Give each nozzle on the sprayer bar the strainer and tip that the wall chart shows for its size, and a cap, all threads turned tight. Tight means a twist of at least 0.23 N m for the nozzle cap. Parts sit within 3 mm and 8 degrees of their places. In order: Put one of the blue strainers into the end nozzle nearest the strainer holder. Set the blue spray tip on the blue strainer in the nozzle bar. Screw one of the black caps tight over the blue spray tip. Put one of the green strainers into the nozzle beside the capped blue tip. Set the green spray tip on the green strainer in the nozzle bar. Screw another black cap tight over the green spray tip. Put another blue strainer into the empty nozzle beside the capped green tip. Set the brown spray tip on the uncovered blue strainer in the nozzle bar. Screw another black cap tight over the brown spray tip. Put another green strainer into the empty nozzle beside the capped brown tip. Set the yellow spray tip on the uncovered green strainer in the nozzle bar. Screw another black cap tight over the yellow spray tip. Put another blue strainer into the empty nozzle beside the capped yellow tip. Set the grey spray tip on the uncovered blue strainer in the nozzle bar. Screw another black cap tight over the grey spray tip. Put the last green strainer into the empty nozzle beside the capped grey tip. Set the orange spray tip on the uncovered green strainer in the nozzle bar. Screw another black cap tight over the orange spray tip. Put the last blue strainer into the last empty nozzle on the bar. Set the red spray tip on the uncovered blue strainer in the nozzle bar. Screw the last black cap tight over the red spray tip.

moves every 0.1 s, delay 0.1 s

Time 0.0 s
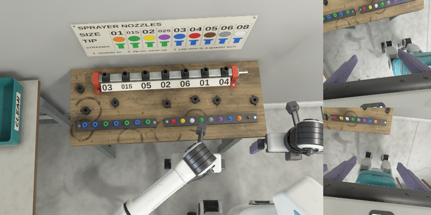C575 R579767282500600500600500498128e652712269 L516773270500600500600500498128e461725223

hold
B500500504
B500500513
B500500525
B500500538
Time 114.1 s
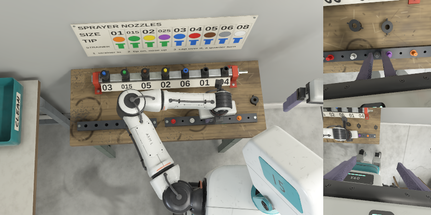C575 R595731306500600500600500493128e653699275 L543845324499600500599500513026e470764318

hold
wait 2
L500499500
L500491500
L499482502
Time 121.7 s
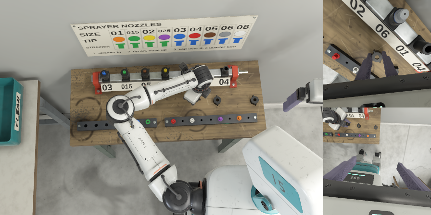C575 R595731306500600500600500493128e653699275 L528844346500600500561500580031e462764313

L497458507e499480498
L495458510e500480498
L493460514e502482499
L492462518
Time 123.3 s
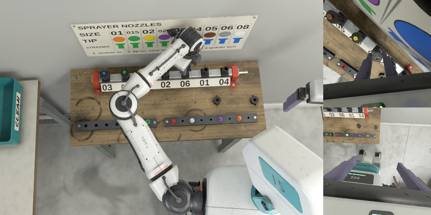C575 R595731306500600500600500493128e653700275 L517823370500600500560499580031e466755315

L500502499
L500504499
L500506500
L500507500
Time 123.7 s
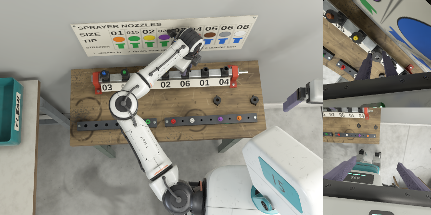C575 R595731306500600500600500493128e653700275 L517824370500600500560500580031e465755315

L500505501
L499503501
hold
hold
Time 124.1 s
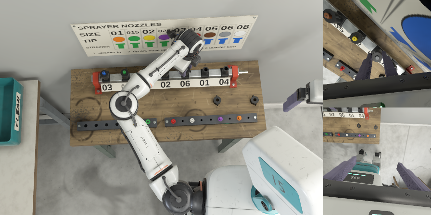C575 R595731305500600500600500493128e653700274 L517826370500600500560499580031e465756315

hold
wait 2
L500503500
L500505499500503500500
L500504499500523500500
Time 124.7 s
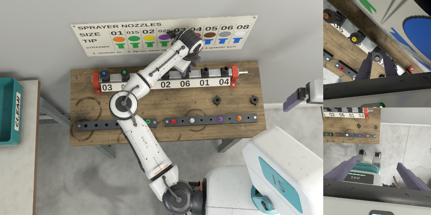C575 R595731306500600500600500493128e653700275 L517827370500600500560499580031e465756315

L500502500500544500500
L500502500500554500500e501501501
L500501500500556501500
L500501500500556501500
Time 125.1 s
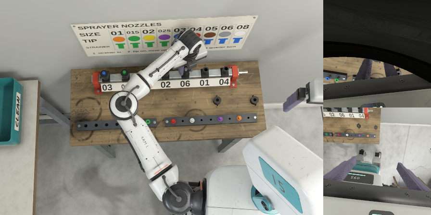C575 R595731306500600500600500493128e653700275 L517827370501600500592499538030e465758315

L500501500500555500500
L500500500500555500500e500500500
L500500500500552501500
L500499500500533500500
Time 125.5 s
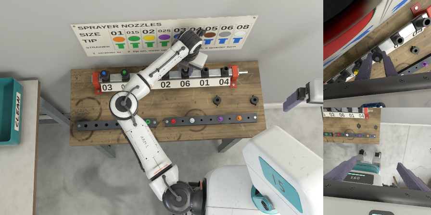C575 R595731306500600500600500493128e653699275 L517828370500600500586500449030e465759315

L500499500500512500500
hold
hold
L500499500500502500517
hold
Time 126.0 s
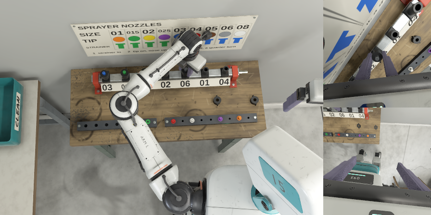C575 R595731306500600500600500493128e653699275 L517828370500600500575500434031e465759315

hold
hold
hold
L500500500500500500500
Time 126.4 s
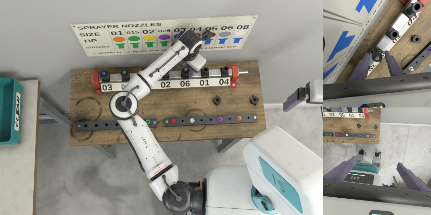C575 R595731306500600500600500493128e653699275 L517827370500600500574500433048e465759315

L500493500
L500479500
L493473491500496500482
L481479475500489500500
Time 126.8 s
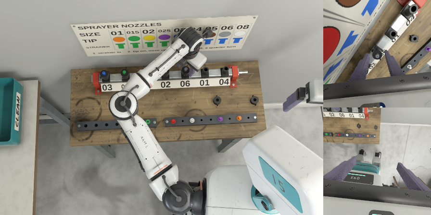C575 R595731306500600500600500493128e653699275 L517822370500600500575500433048e465757315

L470492463500485500500e463494472
L466503459499483500500
L466511457499483500500
L466514457499483500500
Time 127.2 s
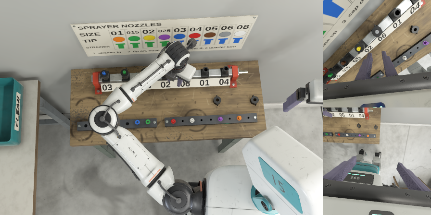C575 R595731306500600500600500493128e653699275 L505819354500600501588500452030e452755304

L466517458499483500500
L467519458499483500500
L468522459499483500500
L469524461499483500500
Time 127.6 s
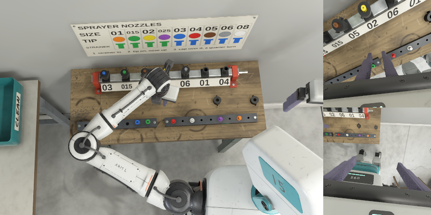C575 R595731306500600500600500493128e653699275 L490827335500600501597500476030e437760285

L474526466498483500500
L481526475499483500500
L488524486499487501500
L495521495499493501500
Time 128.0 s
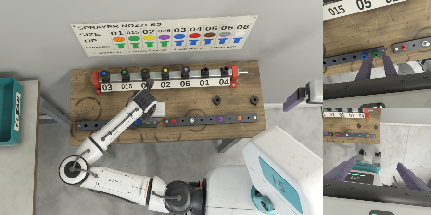C575 R595731306500600500600500493128e653699275 L480838322500600500600500501030e430764267

L499514499500498500500
L500506500
hold
hold
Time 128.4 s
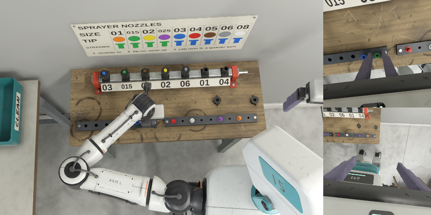C575 R595731306500600500600500493128e653699275 L479843322500600500600500505030e430765266

hold
L500500500500500500485
hold
hold
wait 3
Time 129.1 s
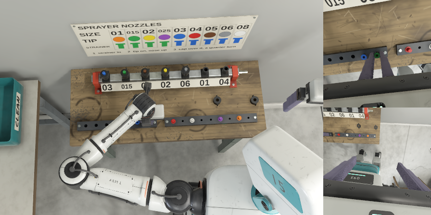C575 R595731306500600500600500493128e653699275 L479843322500600500600500505018e430765266

L500494500
L500484500500500500496
L506476505
L516471513
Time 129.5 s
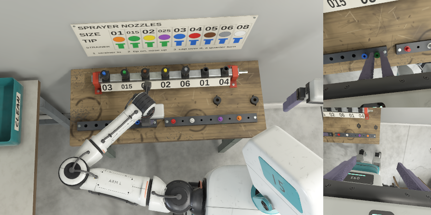C575 R595731306500600500600500493128e653699275 L479840322500600500600500505018e430764266

L526472521e512490536
L532475527e517485543
L535478529e521486545
L536480530
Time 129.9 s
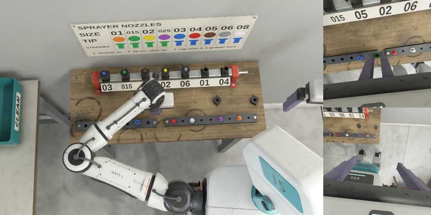C575 R595731306500600500600500493128e653699275 L489828330500600500600500505018e434760279

L537482531
L537484531
L538485532
L538486531
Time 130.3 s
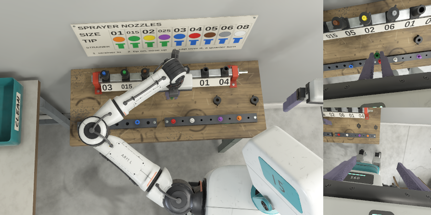C575 R595731306500600500600500493128e653700274 L505820344500600499600500505018e446756298

L538487532
L539488532
L538491532
L537494531501501500500e542493522
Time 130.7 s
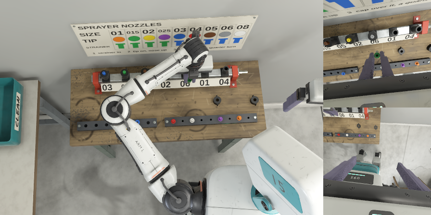C575 R595731306500600500600500493128e653700274 L522814357500600499600500505018e463752313

L532499527
L524506520
L514511512
L505512506
